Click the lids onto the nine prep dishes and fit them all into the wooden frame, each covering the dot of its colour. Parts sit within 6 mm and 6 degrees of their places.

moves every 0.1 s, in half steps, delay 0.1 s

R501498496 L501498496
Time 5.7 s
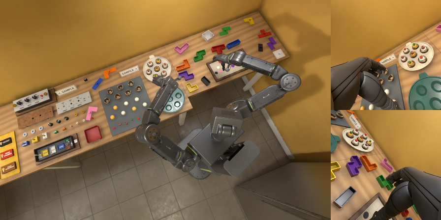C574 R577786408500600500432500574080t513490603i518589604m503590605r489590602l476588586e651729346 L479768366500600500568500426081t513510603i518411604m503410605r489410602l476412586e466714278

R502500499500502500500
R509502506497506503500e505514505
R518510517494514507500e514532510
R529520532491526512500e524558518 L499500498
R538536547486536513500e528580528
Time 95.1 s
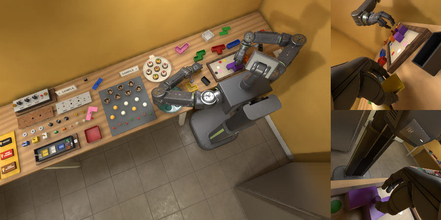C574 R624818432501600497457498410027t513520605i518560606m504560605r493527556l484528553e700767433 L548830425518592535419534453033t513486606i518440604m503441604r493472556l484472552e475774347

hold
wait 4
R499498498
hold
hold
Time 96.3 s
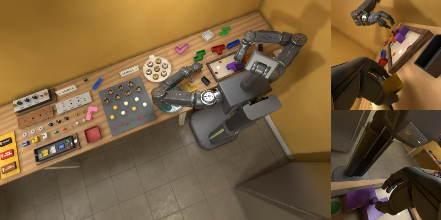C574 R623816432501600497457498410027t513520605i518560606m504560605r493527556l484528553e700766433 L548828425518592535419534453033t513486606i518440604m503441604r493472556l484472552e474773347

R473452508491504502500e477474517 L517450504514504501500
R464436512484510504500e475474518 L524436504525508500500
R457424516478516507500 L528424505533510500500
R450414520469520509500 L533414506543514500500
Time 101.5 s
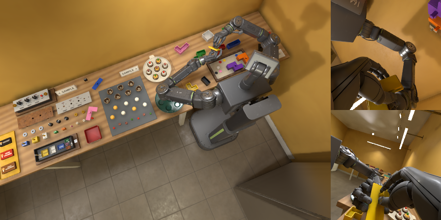C574 R574775438467571437424441474007t512530604i518549604m502549605r493527556l484528553e670783449 L576782437551477583420523556034t511483606i517436606m503437606r493472556l484472552e481791362

Lt502508500i500493500m500493500
Lt502520498i500486500m500490500
Lt503521497i500483499
Lt499511498i500493499m500495500
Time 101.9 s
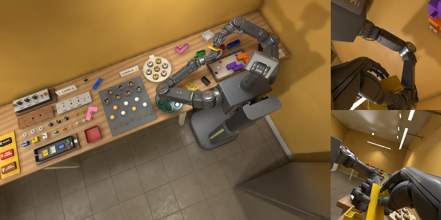C574 R574775438467571437424441474006t512530604i518548605m503549605r493527556l484528553e670783449 L576782437551477583420523556046t514489606i517430606m503432605r493472556l484472552e481791362

Lt498499500i500502500
Lt498493501i500505500
Lt499493501i501504500
Lt500495500
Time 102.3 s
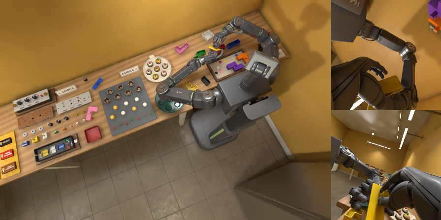C574 R574775438467571437424441474006t512530604i518548605m503549605r493527556l484528553e670783449 L576782437551477583420523556059t513498605i517425606m503427605r493472556l484472552e481791362

hold
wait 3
R502496500 L498506493
R503494503 L495514486
R503492503 L491526479
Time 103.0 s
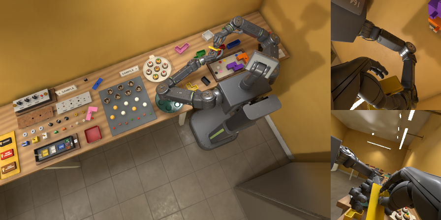C574 R574775438467571437424441474006t512530604i518548605m503549605r493527556l484528553e670782449 L576782436551477583420523556053t513493605i518427606m503427605r493472556l484472552e481791362

R503492503 L490530475
R503492503 L485530478
R503492503 L482522481498500501500
R503494503 L471514485489498501500
